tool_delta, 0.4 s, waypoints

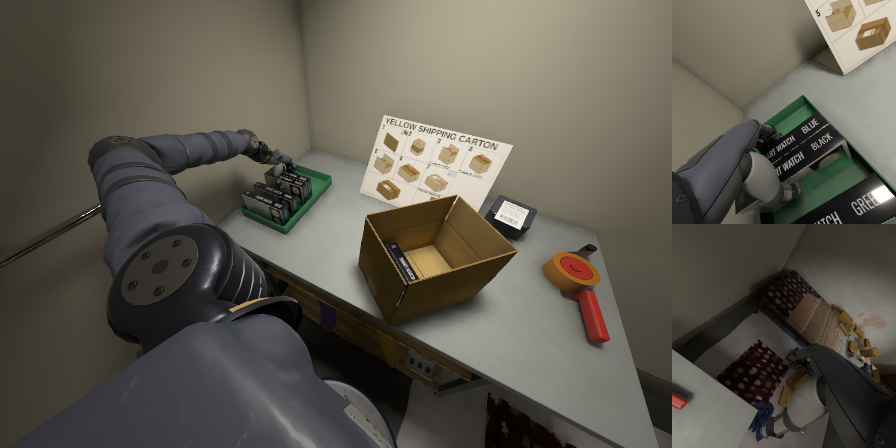R 660 327 5, -14 99 6, 90 15 -41, 90, tips 15 -6 124, 21 99 125, 4 99 125, -13 99 122, -28 100 105. L -184 520 688, 6 100 -4, -52 0 -85, 54, tips 15 -12 125, 21 -82 126, 4 -81 125, -13 -81 121, -27 -79 109. Base. Head 48 48. Camera 1387, 0 74 67, 100 0 0

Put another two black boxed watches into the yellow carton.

R499500500500500500500t501501500m500500500r500500500l500500500 L507500438500500501485t499480497i500507499m500509499r501502500l500501500 B500500500
